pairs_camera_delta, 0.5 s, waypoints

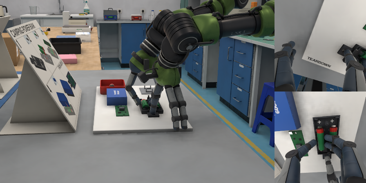R 21 27 1065, -1 97 25, 100 -2 10, 20, tips 0 -18 145, 12 19 146, -12 19 146. L 76 67 939, 0 98 22, -42 -20 88, 126, tips 0 75 146, 12 -74 147, -12 -74 147. Base. Camera 1149, 1 -97 -25

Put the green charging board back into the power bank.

R: position x=-36 y=-27 z=-22 rotation rx=+0.1 ry=-0.2 rz=-0.1 grip=+12 thumb thumb_x=+0 thumb_y=-6 thumb_z=+0 index index_x=+0 index_y=+5 index_z=+1 middle middle_x=+0 middle_y=+6 middle_z=+1 | L: position x=+3 y=+10 z=+2 rotation rx=-3.0 ry=+0.2 rz=-1.9 grip=-9 thumb thumb_x=+0 thumb_y=-7 thumb_z=+3 | base forward=+0 left=+0 turn_left=+0.0
